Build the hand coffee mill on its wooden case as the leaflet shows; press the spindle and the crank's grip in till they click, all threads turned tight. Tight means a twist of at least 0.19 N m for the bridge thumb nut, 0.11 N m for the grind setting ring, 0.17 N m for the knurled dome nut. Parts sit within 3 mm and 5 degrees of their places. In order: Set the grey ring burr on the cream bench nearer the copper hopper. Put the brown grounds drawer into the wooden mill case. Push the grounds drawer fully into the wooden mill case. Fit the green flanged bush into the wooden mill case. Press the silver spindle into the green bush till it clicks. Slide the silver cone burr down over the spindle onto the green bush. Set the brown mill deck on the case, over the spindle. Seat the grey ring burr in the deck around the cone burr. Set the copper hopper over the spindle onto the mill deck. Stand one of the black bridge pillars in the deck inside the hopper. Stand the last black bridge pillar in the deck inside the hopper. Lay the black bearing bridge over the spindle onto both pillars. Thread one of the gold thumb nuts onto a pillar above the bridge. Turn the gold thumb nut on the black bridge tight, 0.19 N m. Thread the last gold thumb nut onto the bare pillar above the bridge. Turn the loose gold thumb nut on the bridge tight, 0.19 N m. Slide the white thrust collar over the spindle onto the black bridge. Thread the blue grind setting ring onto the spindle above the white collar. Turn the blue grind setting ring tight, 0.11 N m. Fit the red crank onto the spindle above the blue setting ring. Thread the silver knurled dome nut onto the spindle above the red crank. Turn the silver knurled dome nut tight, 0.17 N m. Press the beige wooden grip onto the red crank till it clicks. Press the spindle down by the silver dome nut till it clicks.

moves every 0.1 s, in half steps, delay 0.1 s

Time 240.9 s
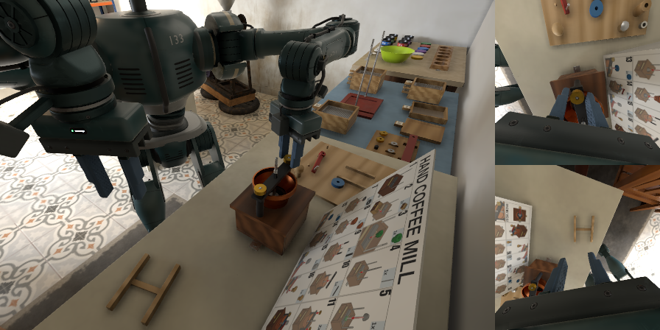C538 R451560313500600500401500511040e379521328 L519584362500600500566500425031e557534427

L500500500502382499500
L500500500500382497500
L498500501500382497500
L500500500502382499500e499494498
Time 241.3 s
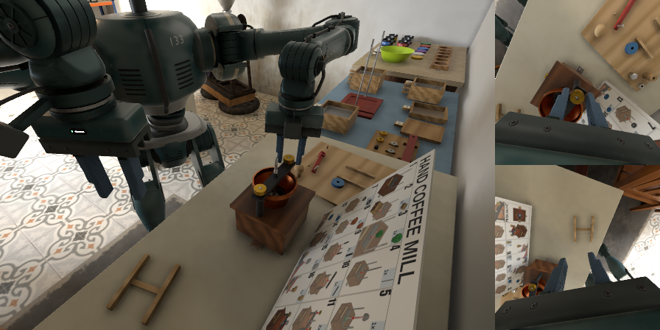C538 R451560313500600500401500511040e379521328 L518584362500600500600500499031e556532427

L500500500500382500500
L500500500499382498500
L500500500500384497500e500488503
L500500500502384499500
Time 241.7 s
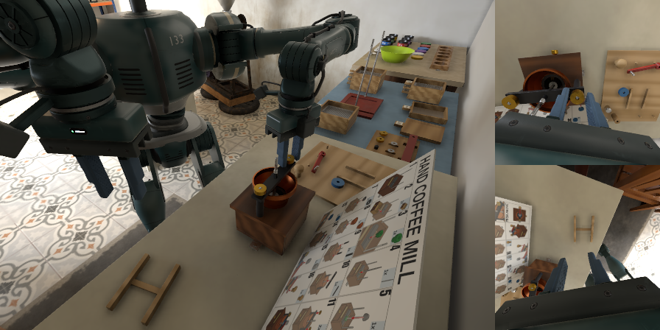C538 R451560313500600500401500511040e379521328 L518584362500600500568500574031e556531427

L500500500500382500500
L500500500499382498500
L502500499500382497500e498488501
L500500497502386499468
